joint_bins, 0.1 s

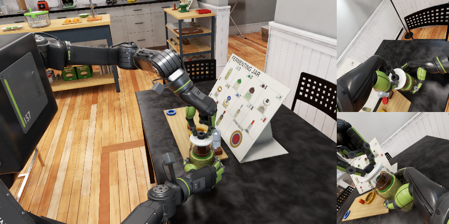R joints 41 34 -78 91 132 16 2, 520 20 90, 17 95 -27, 98 -17 0, 70, tips 15 5 124, 21 90 125, 4 90 125, -13 91 121, -28 87 109. L joints 73 28 -74 101 52 -72 43, 520 19 196, 0 -1 -100, -88 48 0, 10, tips 15 -28 125, 15 -62 125, 7 -44 65, -10 -43 58, -21 -41 53. Torso joints 395. Base. Camera 390 -559 610, 6 87 -50, 99 -10 -7

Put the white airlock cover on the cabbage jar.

128 128 128 128 128 128 128 147 128 128 128 128 128 128 128 128 128 128 128 128 128 128 128 128 128 128 128 128 128 128 0 128 128 128 128 128 128 128 128 128 128 128 128 128 128 128 128 128 128 128
